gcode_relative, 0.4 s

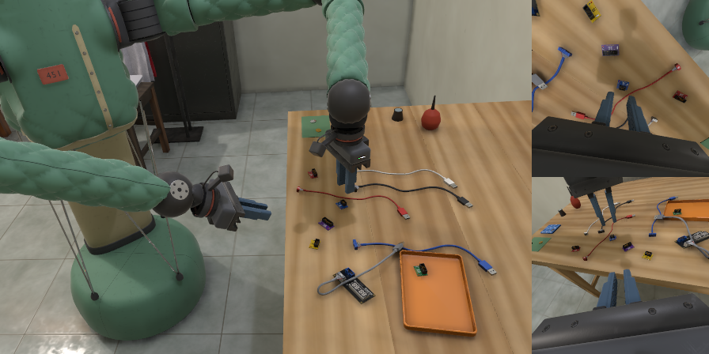R 760 203 71, 19 82 -54, 97 -23 0, 13. L 795 406 68, 1 0 -100, -99 17 -1, 24. Camera 1389 -137 711, -69 39 -61, 54 83 -8

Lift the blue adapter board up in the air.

T1 G91 G1 X-20.6 Y-10.0 Z-0.2 A1.9 B-0.5 C5.1 S13.3
T2 G91 G1 X-3.1 Y3.8 Z-23.9
